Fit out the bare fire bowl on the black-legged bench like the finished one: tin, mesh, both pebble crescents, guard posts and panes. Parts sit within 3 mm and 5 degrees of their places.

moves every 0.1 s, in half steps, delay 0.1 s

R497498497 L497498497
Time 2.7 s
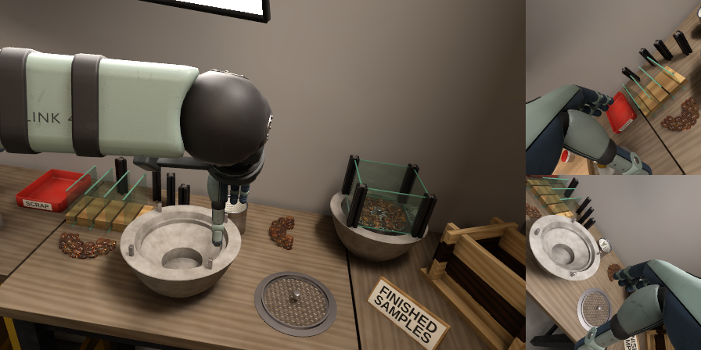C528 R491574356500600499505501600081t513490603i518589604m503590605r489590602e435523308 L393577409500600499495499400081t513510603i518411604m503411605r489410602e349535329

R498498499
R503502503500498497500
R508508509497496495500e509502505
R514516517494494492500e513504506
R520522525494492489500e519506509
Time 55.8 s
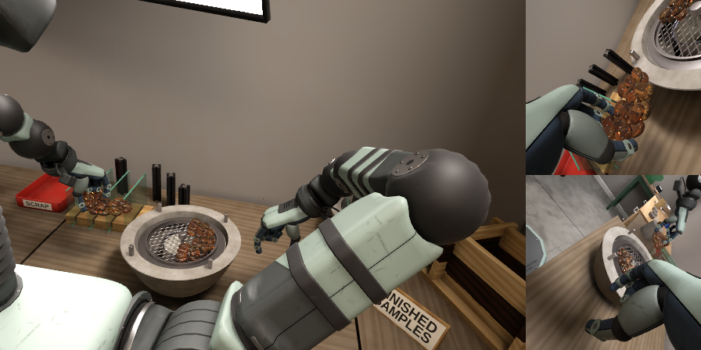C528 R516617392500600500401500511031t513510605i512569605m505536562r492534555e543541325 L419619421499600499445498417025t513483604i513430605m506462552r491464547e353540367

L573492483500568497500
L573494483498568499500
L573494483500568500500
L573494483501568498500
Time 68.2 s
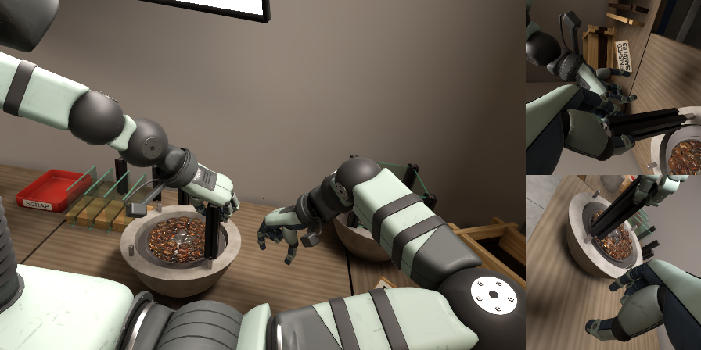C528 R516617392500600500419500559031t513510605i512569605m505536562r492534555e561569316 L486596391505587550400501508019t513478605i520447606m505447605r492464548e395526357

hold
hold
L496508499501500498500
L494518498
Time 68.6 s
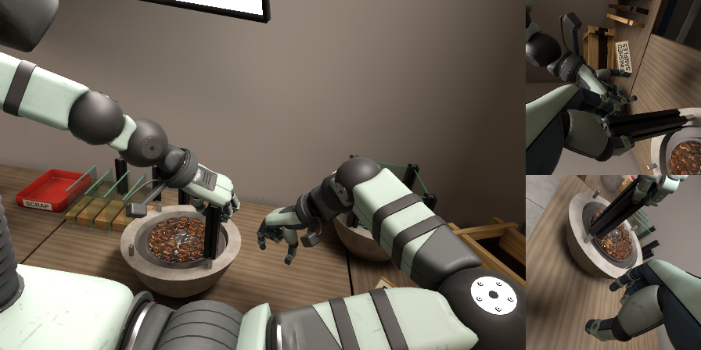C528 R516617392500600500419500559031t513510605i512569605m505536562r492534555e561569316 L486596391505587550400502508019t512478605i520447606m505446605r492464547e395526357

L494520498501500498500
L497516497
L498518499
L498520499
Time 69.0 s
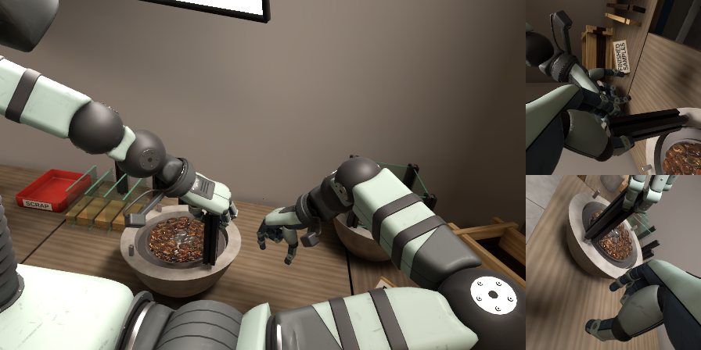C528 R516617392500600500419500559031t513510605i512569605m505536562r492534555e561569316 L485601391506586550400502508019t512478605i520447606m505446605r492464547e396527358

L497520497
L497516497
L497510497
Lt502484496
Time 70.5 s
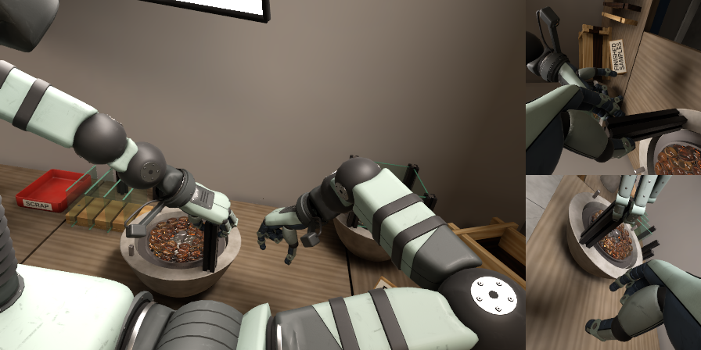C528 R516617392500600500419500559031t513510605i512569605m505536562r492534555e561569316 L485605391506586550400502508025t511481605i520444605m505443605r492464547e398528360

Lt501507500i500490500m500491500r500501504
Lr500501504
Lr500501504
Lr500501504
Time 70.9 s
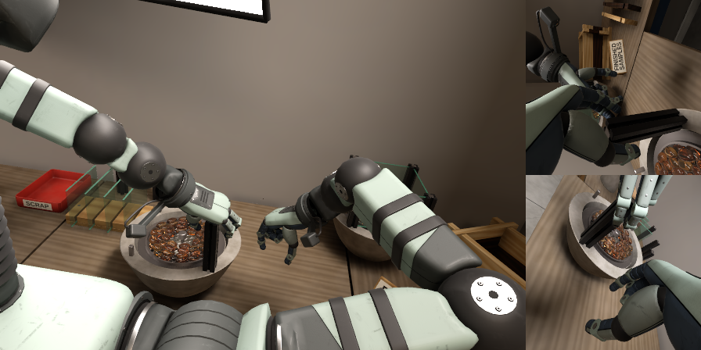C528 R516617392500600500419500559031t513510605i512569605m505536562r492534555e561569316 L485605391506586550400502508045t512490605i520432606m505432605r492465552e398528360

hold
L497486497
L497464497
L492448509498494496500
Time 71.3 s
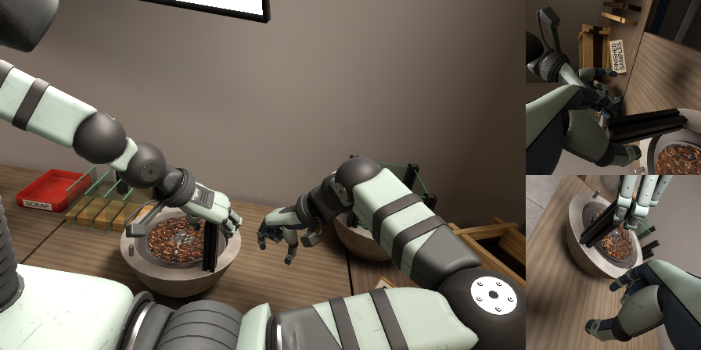C528 R516617392500600500419500559031t513510605i512569605m505536562r492534555e561569316 L485604391506586550400502508047t512491605i520431606m505431605r492466555e397528360

L481448531492484491500
L467470559486474485500
L455500583481464479500
L450520594478458476500e463532555
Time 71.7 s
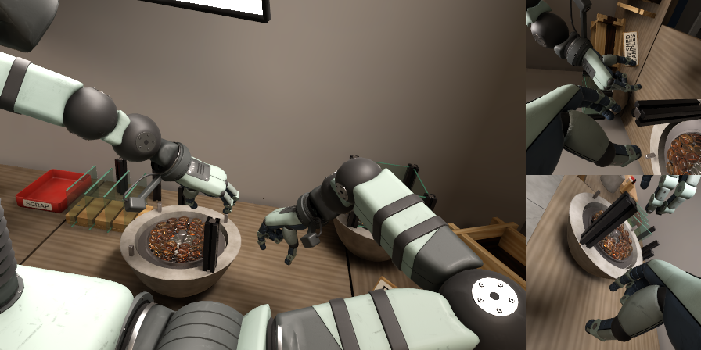C528 R516617391500600500419500559031t513510605i512569605m505536562r492534555e561569316 L482595397506589546400508497047t512491605i520431606m505431605r492466555e391527360

L448528597478454476500
L446528596478454476500
L447524595478456476500
L447524595478456476500
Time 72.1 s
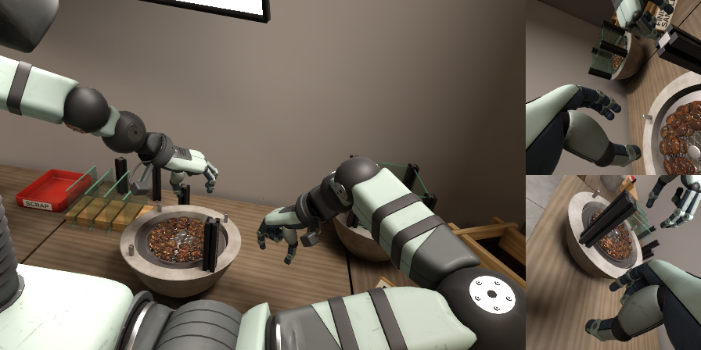C528 R516617392500600500419500559031t513510605i512569605m505536562r492534555e561569316 L471601418509594533410522463047t512491605i520431606m505431605r492466555e383534371

L446526596480456475500
L446528596480456475500
L446528596478456476500
L448526597478454476500e487550539
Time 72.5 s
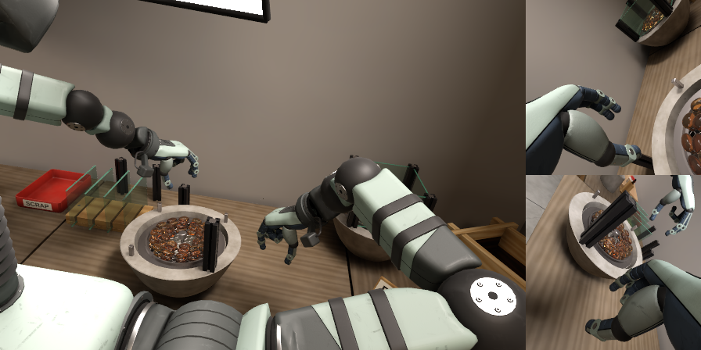C528 R516617392500600500419500559031t513510605i512569605m505536562r492534555e561569316 L461608439517596522432527432047t512491605i520431606m505431605r492466555e378542379

L447526595478454476500
L447528595478456476500
L446528596478456476500
L447528595478456476500
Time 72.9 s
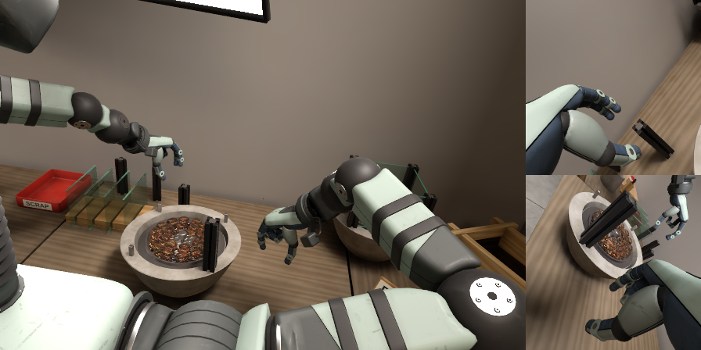C528 R516617392500600500419500559031t513510605i512569605m505536562r492534555e561570316 L450614460528595513463523410047t512491605i520431606m505431605r492466555e376552387

L447526595480454475500
L449526593480456475500
L448526590478456476500
L456522576483464480500
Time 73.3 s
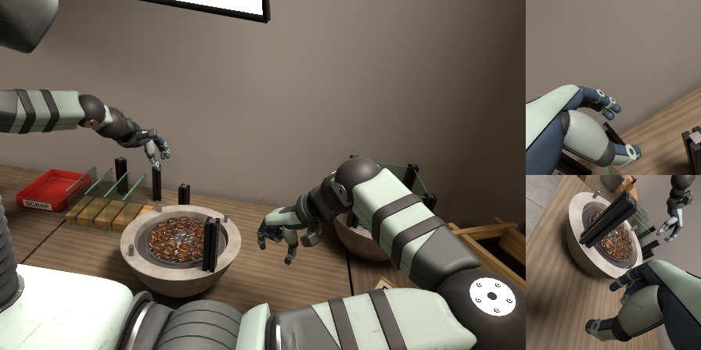C528 R516617392500600500419500559031t513510605i512569605m505536562r492534555e561570316 L440620478540591509494512401047t512491605i520431606m505431605r492466555e380564393

L469514555489474485500
L480506530494484492500
L491500511
hold
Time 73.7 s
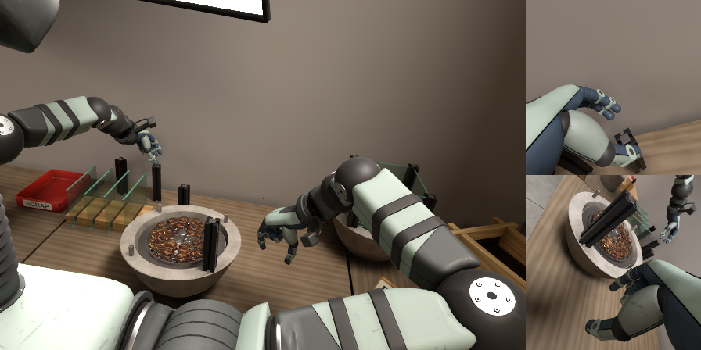C528 R516617392500600500419500559031t513510605i512569605m505536562r492534555e561570316 L433625492549587508518499402047t512491605i520431606m505431605r492466555e390574397

hold
hold
L497512495t500496500i500504500m500504500
L497528492t500495500i500505500m500505500
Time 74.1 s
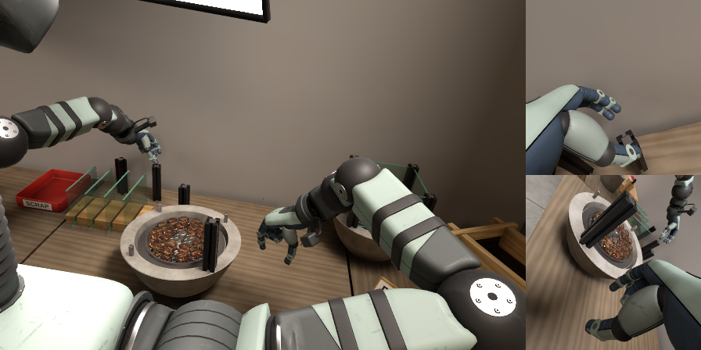C528 R516617392500600500419500559031t513510605i512569605m505536562r492534555e561570316 L432625493549587509520499402047t512491605i520431606m505431605r492466555e390575397

L495538493i500505500m500505500
L494538495t500495500i500506500m500505500
L497534495t500496500i500506500m500505500
L498526496t500495500i500506500m500505500
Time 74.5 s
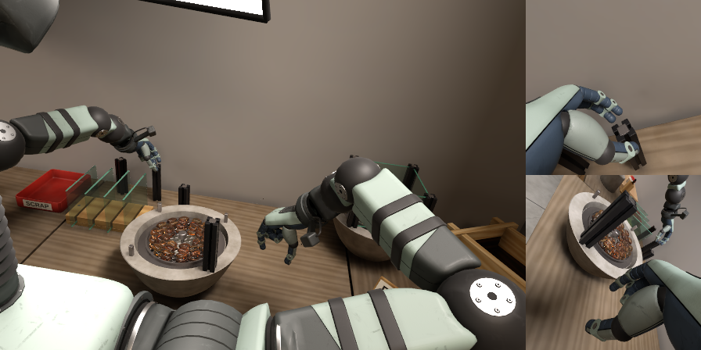C528 R516617392500600500419500559031t513510605i512569605m505536562r492534555e561570316 L432632493549587509520499402036t512486605i520437606m505437605r492466555e388578398

L498514496t500495500i500506500m500505500
Lt500495500i500506500m500505500
L497498497t500495500i500506500m500505500
Lt500494500i500507500m500505500
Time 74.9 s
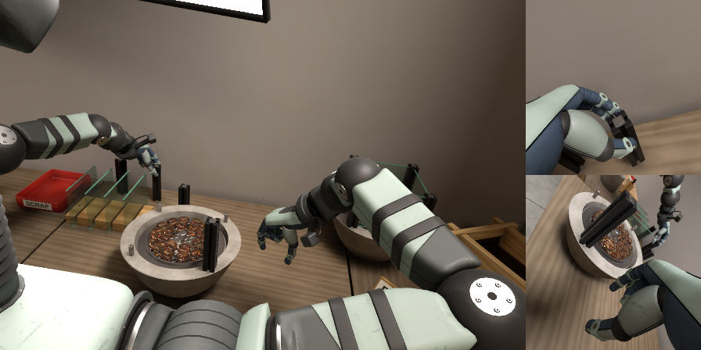C528 R516617392500600500419500559031t513510605i512569605m505536562r492534555e561570316 L432636493549587509520499402024t513480605i520444606m505443605r492466555e388579398

Lt500499500i499501500m500506500
Lt500495499i499504499m500502499
Lt501489497i499506498m500503498r500500498
Lt502483495i499508497m500505497
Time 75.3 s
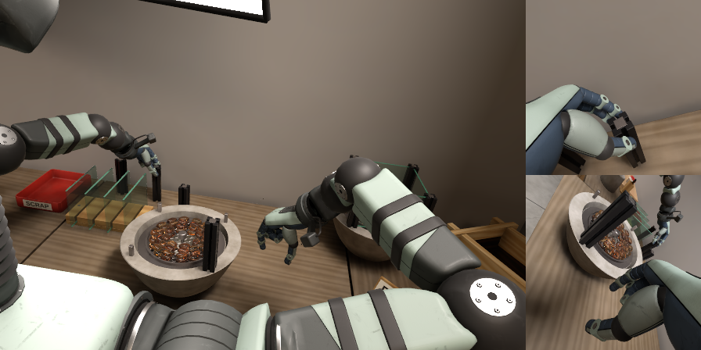C528 R516617392500600500419500559031t513510605i512569605m505536562r492534555e561570316 L432635493549587509520499402021t512480605i520447606m505447606r492466555e388579398

L498494496t502483495i499508497r500500497
L498472496t502483495i498510497m500508497
L495444496r500500498
L498422493r500500498
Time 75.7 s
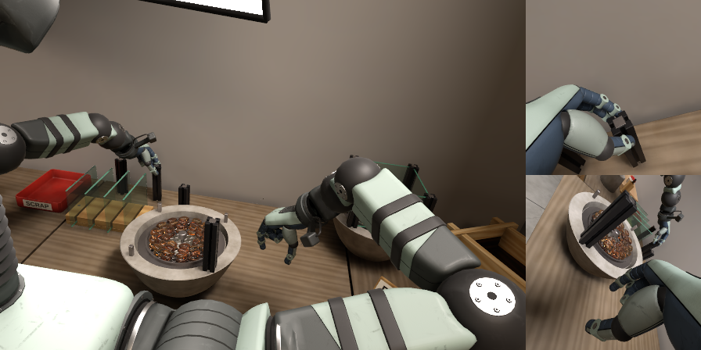C528 R516617392500600500419500559031t513510605i512569605m505536562r492534555e561570316 L432634493549587509519499402019t513478605i520447606m506446605r492466553e388578398

L502408489
L513406479500502500500m499507497r500500498
L522408469500504500500
L539422452500506500500r500500498
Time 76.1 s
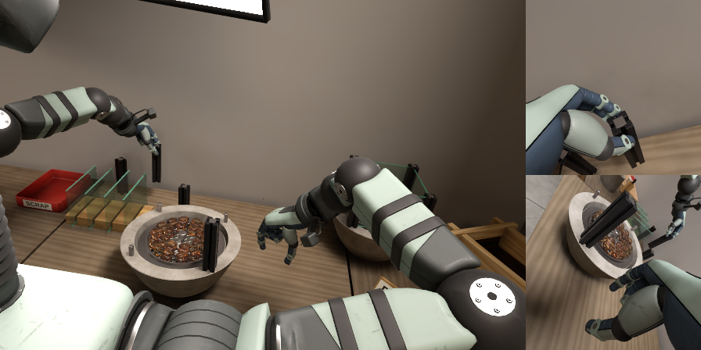C528 R516617392500600500419500559031t513510605i512569605m505536562r492534555e561570316 L433616491549587509519499402019t513478605i520447606m506446605r492466551e389569395

L553438435500508500500
L565458421500510500500e492460482
L572476417500512500500r500499498
L577486413498512499500
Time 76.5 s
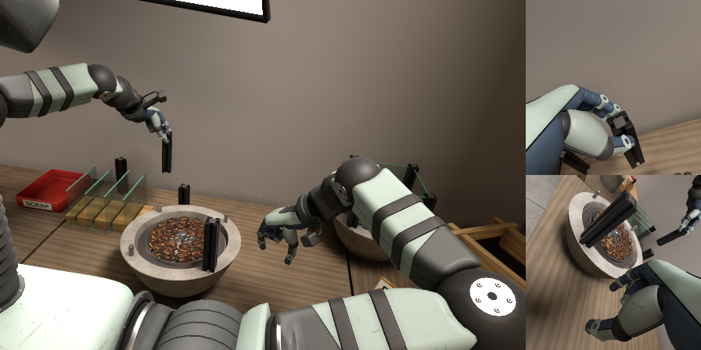C528 R516617392500600500419500559031t513510605i512569605m505536562r492534555e561570316 L443603481550587507515499401019t513478605i520447606m505446605r492466549e388557390

L579488412498512499500
L578490409500512500500
L577490411500512500500r500499500
L580490410498512499500
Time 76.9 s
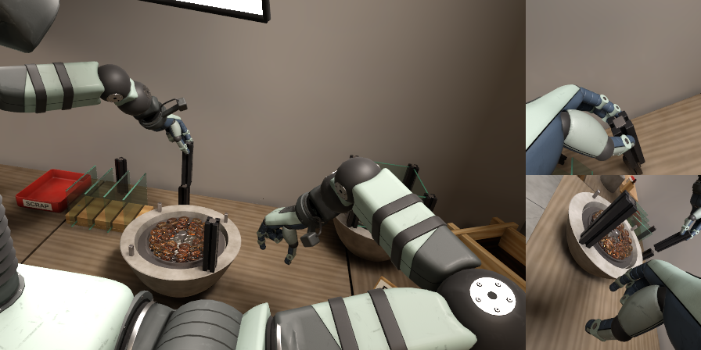C528 R516617392500600500419500559031t513510605i512569605m505536562r492534555e561569316 L462600461550586502505499400019t513478605i520447606m505446605r492465547e389552387

L577490413498512499500
L575490417500512500500
L567492423500510500500
L550494442500508500500
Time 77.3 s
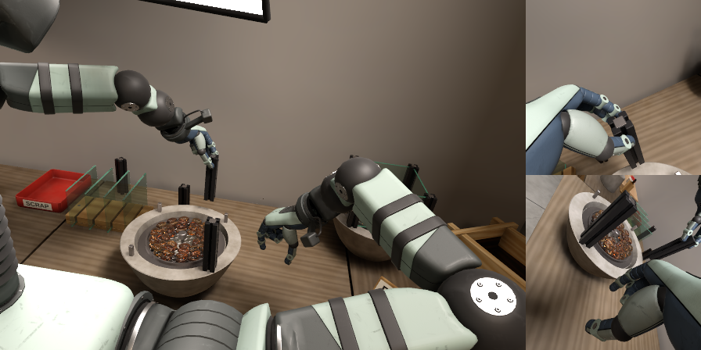C528 R516617392500600500419500559031t513510605i512569605m505536562r492534555e561569316 L480598442551586497496499400019t513478605i520447606m505446605r492464547e395547383

L531494461
L515494479498502499500
L508496488498502499500
L501498493
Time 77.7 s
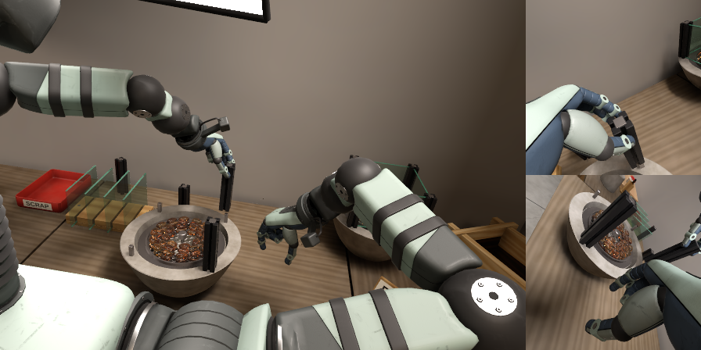C528 R516617392500600500419500559031t513510605i512569605m505536562r492534555e561569316 L488597433550586495492499400019t513478605i520447606m505446605r492464547e400546380

L498498496
hold
hold
L495508496501500498500
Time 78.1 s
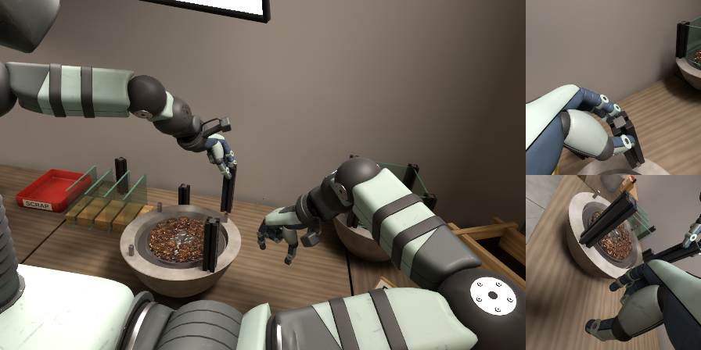C528 R516617392500600500419500559031t513510605i512569605m505536562r492534555e561569316 L489597433551586494492498400019t513478605i520447606m505446605r492464547e401546380

L497516495503500497500
L497518495
L497516497
L497518497
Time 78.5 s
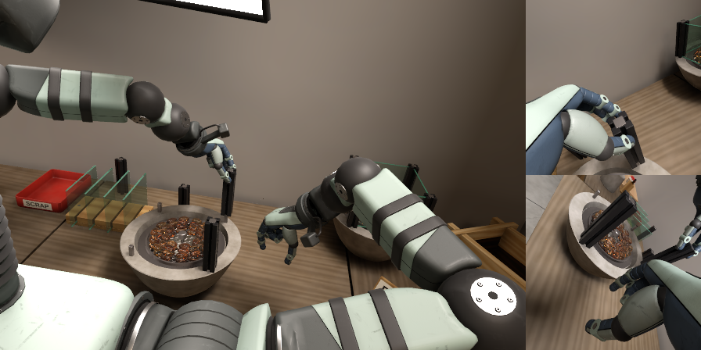C528 R516617392500600500419500559031t513510605i512569605m505536562r492534555e561569316 L489600432552585495492499400019t513478605i520447606m505446605r492464547e400547381

L497520497
L497520497e502516513
L497516497
L497510497
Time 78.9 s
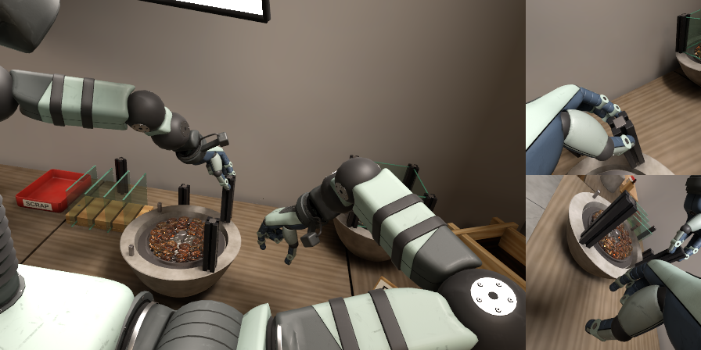C528 R516617392500600500419500559031t513510605i512569605m505536562r492534555e561569316 L489604432552586495492499400019t513478605i520447606m505446605r492464547e400549383

hold
Lt501484496i499510497
hold
Lt501488497i499507498m500505498
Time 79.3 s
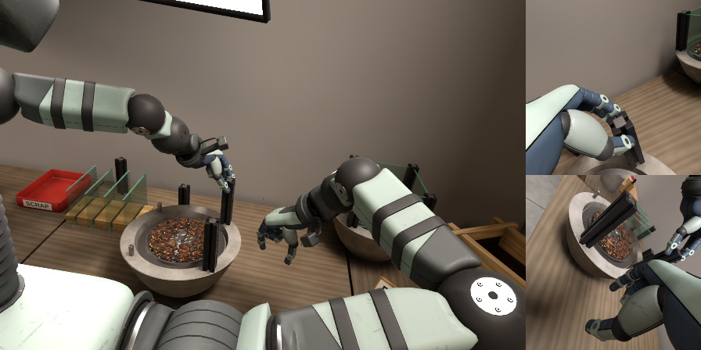C528 R516617392500600500419500559031t513510605i512569605m505536562r492534555e561569316 L488606432552586495492499400019t512478605i520447606m505446605r492464547e399550384

Lt500496499i499502499m500502499
Lt501500500i499499500m500499500
hold
Lt501500500i500499500m500499500
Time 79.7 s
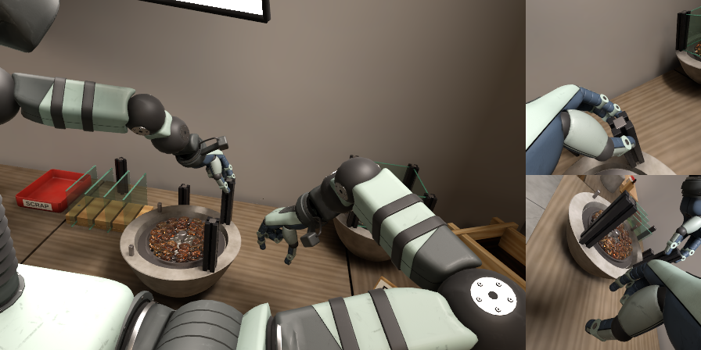C528 R516617392500600500419500559031t513510605i512569605m505536562r492534555e561569316 L488606432552586495492499400020t512479605i520447606m506446605r492464547e399550384

Lt500501500i500499500m500499500
Lt500503500i500497500m500497500
Lt500507499i500491499m500494500r500501502
Lt500508499i500489499m500491500r500501504
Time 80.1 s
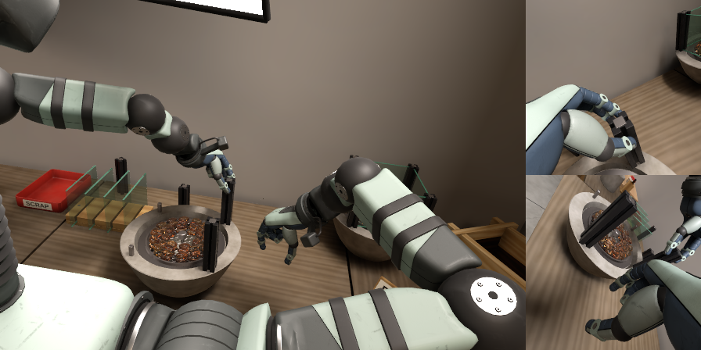C528 R516617392500600500419500559031t513510605i512569605m505536562r492534555e561569316 L488606432552586495492499400024t513480605i520444606m506444605r492464547e399550384

Lt500509500i500489500m500489500r500501504
Lt500506500i500493500r500501505
Lt500503500r500501504
Lr500501504
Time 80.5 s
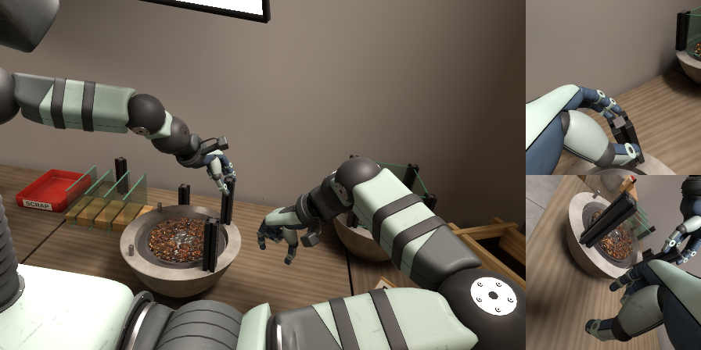C528 R516617392500600500419500559031t513510605i512569605m505536562r492534555e561569316 L488606432552586495492499400045t512490605i520432606m506433605r492466552e400550384

hold
L498494499
L497474497
L496450499
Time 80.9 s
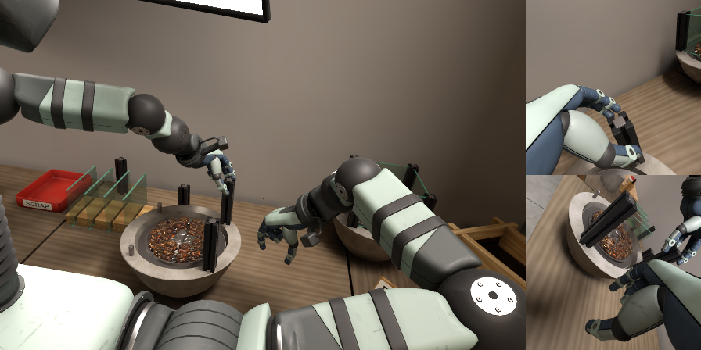C528 R516617392500600500419500559031t513510605i512569605m505536562r492534555e561569316 L489605432552586495492499400047t512490604i520431605m506431605r492467555e400549384

L485436511500500503500
L475442526502502507500
L457486547502506510500
L445536564502508513500
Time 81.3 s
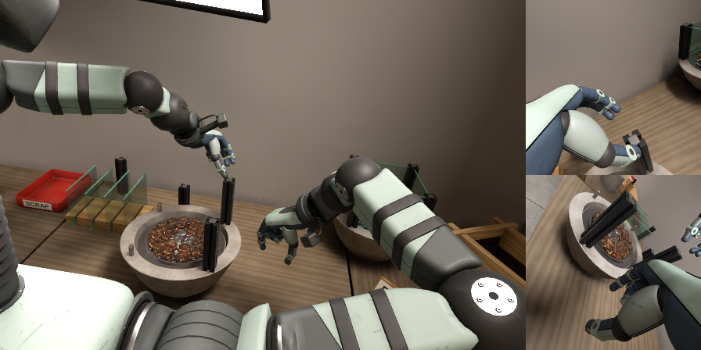C528 R516617392500600500419500559031t513510605i512569605m505536562r492534555e561569316 L486594435549587495491500400047t512490604i520431605m506431605r492467556e399545380

L439564571503508515500
L439566571503506515500
L438566568503506515500
L441566565503508515500
